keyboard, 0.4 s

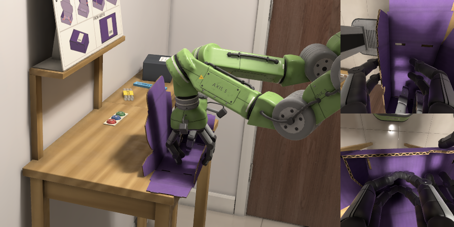R 77 660 1454, -20 98 -9, -21 -13 -97, 0, tips 18 -1 144, 18 8 145, -18 6 145, -18 -3 146. L 98 648 1357, 16 99 5, -96 14 22, 52, tips 18 34 146, 18 -34 147, -18 -35 147, -18 33 147. Base. Camera 1498, 2 36 93, 100 -6 0

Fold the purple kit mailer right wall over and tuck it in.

L> d1 f14 s1 k1 l2 x2 middle 0 1 0
